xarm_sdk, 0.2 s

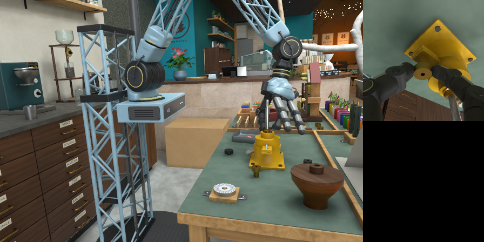R 573 -126 105, -22 -22 -95, 61 -79 4, 23, tips 0 -25 176, 30 123 159, 0 21 178, -30 123 158. Camera 544 -1109 349, -28 94 -21, 96 27 -6
arm.set_servo_cartesian([573.3, -125.8, 105.2, 177.3, 18.0, 36.8])
arm.set_gripper_position(129)
arm.move_thumb(0.0, -25.4, 176.0)
arm.move_index(30.3, 122.6, 158.6)
arm.move_middle(0.0, 21.1, 177.9)
arm.move_ring(-30.3, 123.5, 158.1)

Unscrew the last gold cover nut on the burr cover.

arm.set_servo_cartesian([572.1, -124.9, 106.1, 177.3, 18.0, 61.8])
arm.set_gripper_position(40)
arm.move_thumb(0.0, -4.8, 168.1)
arm.move_index(30.3, 115.2, 164.5)
arm.move_middle(0.0, -5.8, 165.4)
arm.move_ring(-30.3, 115.7, 164.3)
